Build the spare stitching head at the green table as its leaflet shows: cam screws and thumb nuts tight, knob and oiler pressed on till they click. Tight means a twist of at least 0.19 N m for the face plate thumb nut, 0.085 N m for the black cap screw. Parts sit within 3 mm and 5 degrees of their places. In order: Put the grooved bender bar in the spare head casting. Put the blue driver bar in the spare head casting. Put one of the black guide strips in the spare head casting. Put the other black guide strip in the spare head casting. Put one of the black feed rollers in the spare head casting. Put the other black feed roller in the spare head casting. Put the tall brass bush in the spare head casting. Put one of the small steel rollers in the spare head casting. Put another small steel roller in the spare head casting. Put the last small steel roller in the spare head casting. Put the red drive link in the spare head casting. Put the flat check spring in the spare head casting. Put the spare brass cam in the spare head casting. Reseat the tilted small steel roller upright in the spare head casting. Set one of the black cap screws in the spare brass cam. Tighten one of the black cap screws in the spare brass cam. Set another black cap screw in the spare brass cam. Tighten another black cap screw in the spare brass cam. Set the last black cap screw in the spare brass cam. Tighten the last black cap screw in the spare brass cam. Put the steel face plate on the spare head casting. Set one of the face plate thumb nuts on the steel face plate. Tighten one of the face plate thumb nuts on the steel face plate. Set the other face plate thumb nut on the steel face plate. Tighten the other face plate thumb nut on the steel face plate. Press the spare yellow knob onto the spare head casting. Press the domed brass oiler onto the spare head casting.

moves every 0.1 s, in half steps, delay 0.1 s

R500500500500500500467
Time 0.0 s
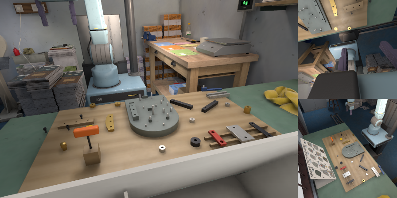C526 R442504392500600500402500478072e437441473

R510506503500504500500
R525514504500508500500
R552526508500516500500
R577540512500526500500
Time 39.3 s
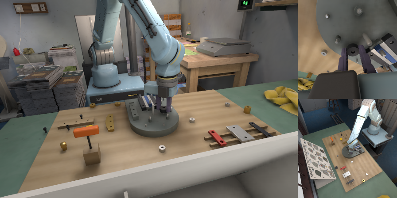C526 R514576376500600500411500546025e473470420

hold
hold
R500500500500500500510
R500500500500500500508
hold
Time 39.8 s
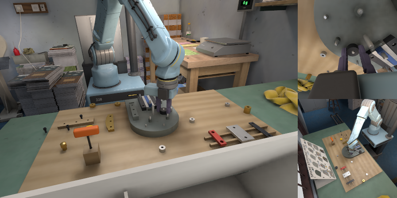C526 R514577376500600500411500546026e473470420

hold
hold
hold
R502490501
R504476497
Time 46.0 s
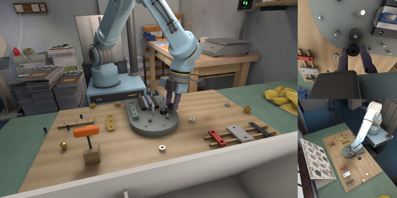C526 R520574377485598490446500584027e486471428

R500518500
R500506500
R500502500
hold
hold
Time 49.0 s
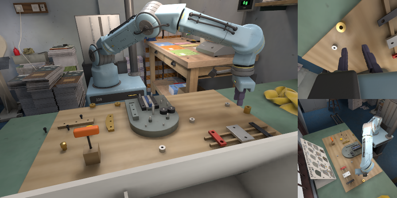C526 R580572385502600500485500401033e504503416

R546506507501444503500
R531510504501460503500
R519512503499478502500
hold
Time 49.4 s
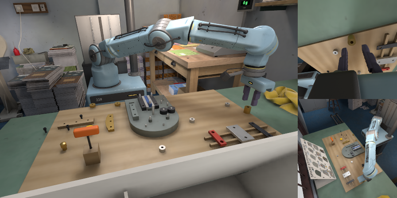C526 R588573386500600500520500402033e515517422

hold
hold
hold
R501512503501498498496
R501524503
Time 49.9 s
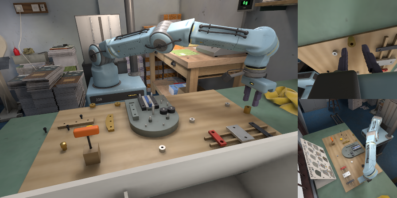C526 R589574386500600500522500402033e516519423

R500530500
R502528501
R500522500
R500514500
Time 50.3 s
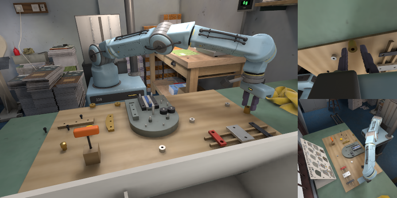C526 R589579386500600500523500403029e516520422

R501508498
hold
R500500500
hold
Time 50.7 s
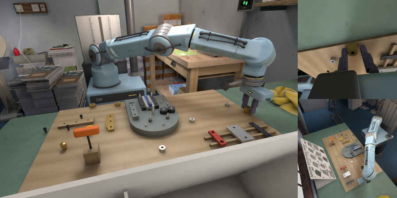C526 R589582386500600500523500403029e516522421

R500500500500500500471
hold
hold
hold
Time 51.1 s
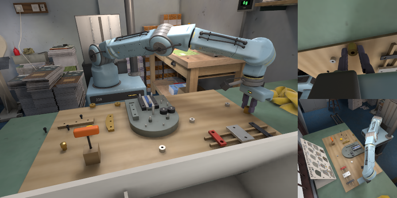C526 R589582386500600500523500403020e516522421

hold
hold
R500498500
R496490500
R489480499
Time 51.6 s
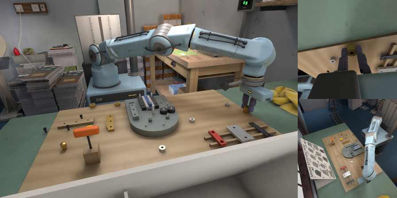C526 R589581386500600500523500403019e516522421

R467476495
R447476494
R429476494
R414478493e419416464
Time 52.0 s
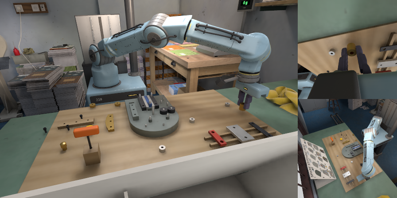C526 R582577385500600500523500403019e509510417

R402478491e411420467
R392478488e408422474
R385476489e406424482
R383476488e404430490
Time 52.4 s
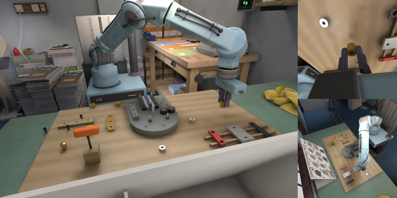C526 R562573384500600500523500403019e490492411

R383478488e408438496
R380478489e409442504
R380476489e411446509
R383476488e413450513
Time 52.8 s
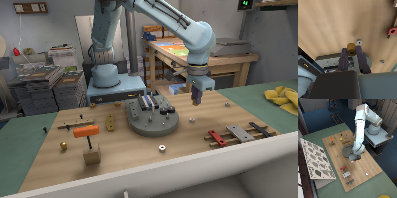C526 R536568381500600500523500403019e470478410

R384476487e415454518
R390482487e423462520
R400490490e433470518
R434500494e457484510
